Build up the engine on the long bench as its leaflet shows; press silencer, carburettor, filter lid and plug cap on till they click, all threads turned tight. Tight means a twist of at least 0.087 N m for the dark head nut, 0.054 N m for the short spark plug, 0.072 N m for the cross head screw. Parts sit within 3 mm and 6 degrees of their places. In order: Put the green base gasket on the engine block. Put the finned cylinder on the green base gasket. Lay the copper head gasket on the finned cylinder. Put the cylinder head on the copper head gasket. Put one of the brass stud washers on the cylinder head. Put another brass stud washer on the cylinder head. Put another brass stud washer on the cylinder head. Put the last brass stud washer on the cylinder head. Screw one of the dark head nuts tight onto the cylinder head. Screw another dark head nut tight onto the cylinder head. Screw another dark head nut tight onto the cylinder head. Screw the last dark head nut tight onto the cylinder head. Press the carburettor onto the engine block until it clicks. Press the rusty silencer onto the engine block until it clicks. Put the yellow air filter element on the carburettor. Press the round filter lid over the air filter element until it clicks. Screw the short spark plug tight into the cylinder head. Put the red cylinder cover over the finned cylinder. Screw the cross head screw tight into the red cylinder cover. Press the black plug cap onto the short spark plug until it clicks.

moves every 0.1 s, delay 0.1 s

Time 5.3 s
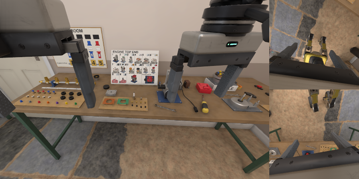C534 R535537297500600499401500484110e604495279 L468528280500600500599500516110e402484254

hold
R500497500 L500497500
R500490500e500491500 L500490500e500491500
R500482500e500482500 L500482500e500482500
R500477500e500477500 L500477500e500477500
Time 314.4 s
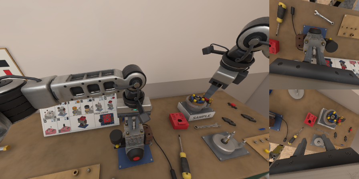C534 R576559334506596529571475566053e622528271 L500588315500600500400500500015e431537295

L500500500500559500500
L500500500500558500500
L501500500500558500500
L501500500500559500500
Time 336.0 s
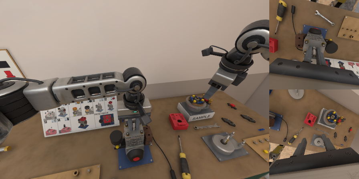C534 R576561334506596529571475566053e623529271 L500590315500600500400499496015e431539295

L500500500500556499500
L501500500500556500500
L501500500500556500500
L501500500499557499500
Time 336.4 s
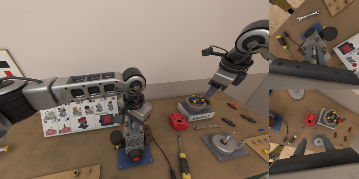C534 R576561334506596529570475566053e623529271 L500590315499600500430499571015e431538295

L501500500500557499500
L501500500500556500500
L501500500500556500500
L501500500500556500500
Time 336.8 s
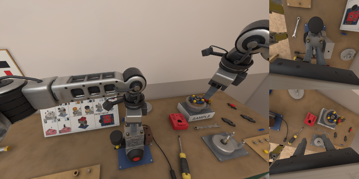C534 R576561334506596529570475566053e623529271 L500590315499600500507500600015e431537295

L501500499499556500500
L501500499499556500500
L501500499500557500500
L501500499499557500500
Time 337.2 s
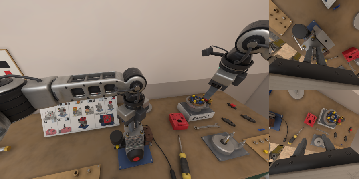C534 R576561334506596529570475566053e623529270 L500590315499600500579500562015e431537295

L501500499499556500500
L501500499500556500500
L501500499500556500500
L500500499499556500500e500505500
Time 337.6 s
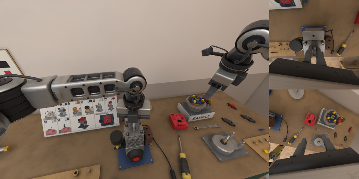C534 R576561334506596529571475566053e623529270 L500590315500600501598501482015e431536295

L500500499499553500500
L500500499500533500500
L500500499500513500500
hold
